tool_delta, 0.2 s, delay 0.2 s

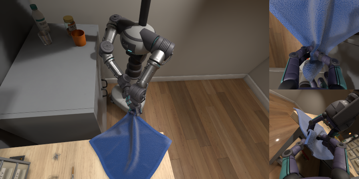R 58 636 325, 34 11 -94, -58 -76 -30, 31, tips 0 -22 96, 8 21 97, -8 21 97. L 68 647 284, 4 98 -17, -100 3 -6, 1, tips 0 5 93, 8 -7 95, -8 -7 95. Camera 1480, 9 82 56, 99 -10 0

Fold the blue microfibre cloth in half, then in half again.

R500500500500500500488t500507500i500495500m500495500 L500500500500500500499t500483489i500515492m500513493
